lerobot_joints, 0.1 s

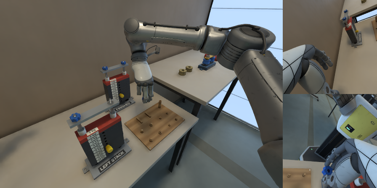R joints 99 47 -75 92 141 -106 -107, 540 -111 258, 0 0 -100, -100 1 0, 20, tips 16 32 134, 26 68 135, 6 68 135, -11 46 60. L joints 100 106 -76 119 110 -65 12, 535 419 372, -1 0 -100, -91 42 1, 62, tips 12 -12 134, 26 -90 135, 7 -90 135, -11 -43 71. Torso joints 616. Base. Head -11 36. Camera 141 -15 571, 79 -15 -59, -19 -98 0
{"right_j1.pos": 98.6, "right_j2.pos": 46.6, "right_j3.pos": -74.8, "right_j4.pos": 92.0, "right_j5.pos": 141.0, "right_j6.pos": -106.1, "right_j7.pos": -106.9, "right_grip.pos": 19, "right_thumb_x.pos": 15.5, "right_thumb_y.pos": 32.0, "right_thumb_z.pos": 134.0, "right_index_x.pos": 25.5, "right_index_y.pos": 67.8, "right_index_z.pos": 135.2, "right_middle_x.pos": 6.0, "right_middle_y.pos": 68.3, "right_middle_z.pos": 135.0, "right_ring_x.pos": -10.8, "right_ring_y.pos": 46.3, "right_ring_z.pos": 60.2, "left_j1.pos": 99.6, "left_j2.pos": 106.1, "left_j3.pos": -75.8, "left_j4.pos": 118.9, "left_j5.pos": 109.7, "left_j6.pos": -64.6, "left_j7.pos": 12.3, "left_grip.pos": 60, "left_thumb_x.pos": 12.2, "left_thumb_y.pos": -11.8, "left_thumb_z.pos": 133.8, "left_index_x.pos": 25.9, "left_index_y.pos": -89.7, "left_index_z.pos": 135.0, "left_middle_x.pos": 7.2, "left_middle_y.pos": -90.0, "left_middle_z.pos": 135.0, "left_ring_x.pos": -10.7, "left_ring_y.pos": -43.2, "left_ring_z.pos": 71.1, "t1.pos": 616.4, "forward.pos": 0.0, "left.pos": 0.0, "turn_left.pos": 0.0, "pan.pos": -10.9, "tilt.pos": 35.8}

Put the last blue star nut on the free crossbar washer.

{"right_j1.pos": 101.0, "right_j2.pos": 43.3, "right_j3.pos": -73.9, "right_j4.pos": 90.9, "right_j5.pos": 141.4, "right_j6.pos": -110.7, "right_j7.pos": -111.6, "right_grip.pos": 5, "right_thumb_x.pos": 15.6, "right_thumb_y.pos": 50.2, "right_thumb_z.pos": 128.8, "right_index_x.pos": 23.7, "right_index_y.pos": 58.1, "right_index_z.pos": 132.3, "right_middle_x.pos": 5.8, "right_middle_y.pos": 59.8, "right_middle_z.pos": 131.8, "right_ring_x.pos": -10.8, "right_ring_y.pos": 45.9, "right_ring_z.pos": 60.3, "left_j1.pos": 99.5, "left_j2.pos": 106.2, "left_j3.pos": -75.9, "left_j4.pos": 119.1, "left_j5.pos": 109.6, "left_j6.pos": -64.4, "left_j7.pos": 12.3, "left_grip.pos": 59, "left_thumb_x.pos": 11.7, "left_thumb_y.pos": -11.6, "left_thumb_z.pos": 133.8, "left_index_x.pos": 25.9, "left_index_y.pos": -89.6, "left_index_z.pos": 135.0, "left_middle_x.pos": 7.2, "left_middle_y.pos": -90.7, "left_middle_z.pos": 134.9, "left_ring_x.pos": -10.8, "left_ring_y.pos": -43.2, "left_ring_z.pos": 70.7, "t1.pos": 617.6, "forward.pos": -0.1, "left.pos": 0.0, "turn_left.pos": 0.0, "pan.pos": -10.9, "tilt.pos": 35.8}
